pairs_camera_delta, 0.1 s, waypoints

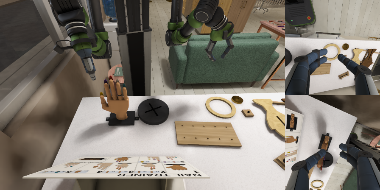R -201 -88 537, 1 68 73, -43 -66 62, 34, tips 0 -26 146, 12 25 147, -12 25 146. L 367 -187 662, 24 71 66, 97 -17 -17, 26, tips 0 22 145, 12 -21 147, -12 -21 147. Camera 584, -3 -72 -69

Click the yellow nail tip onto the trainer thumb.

R: position x=-22 y=-3 z=+9 rotation rx=+0.3 ry=-0.2 rz=+0.1 grip=+1 thumb thumb_x=+0 thumb_y=+0 thumb_z=+0 index index_x=+0 index_y=+0 index_z=+0 middle middle_x=+0 middle_y=+0 middle_z=+0 | L: position x=+0 y=+0 z=+0 rotation rx=+0.1 ry=-0.3 rz=+0.2 grip=+1 thumb thumb_x=+0 thumb_y=+0 thumb_z=+0 index index_x=+0 index_y=+0 index_z=+0 middle middle_x=+0 middle_y=+0 middle_z=+0
